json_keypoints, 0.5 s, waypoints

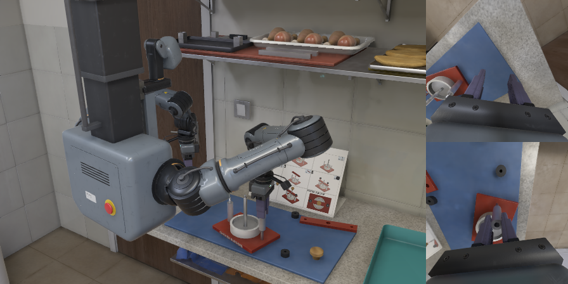R 407 -213 141, 0 0 -100, -97 -26 0, 22. L 420 159 186, -1 0 -100, 62 78 0, 50. Base. Camera -685 -994 951, 68 63 -38, 67 -74 -3
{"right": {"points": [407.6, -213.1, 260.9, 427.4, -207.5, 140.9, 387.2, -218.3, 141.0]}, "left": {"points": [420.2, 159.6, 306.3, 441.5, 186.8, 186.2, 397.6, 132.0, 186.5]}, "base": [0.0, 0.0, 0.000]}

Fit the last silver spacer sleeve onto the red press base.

{"right": {"points": [407.1, -213.0, 216.9, 422.0, -208.7, 96.9, 392.2, -216.7, 96.8]}, "left": {"points": [420.3, 159.6, 306.4, 441.5, 186.7, 186.3, 397.7, 132.0, 186.6]}, "base": [0.1, 0.0, 0.000]}
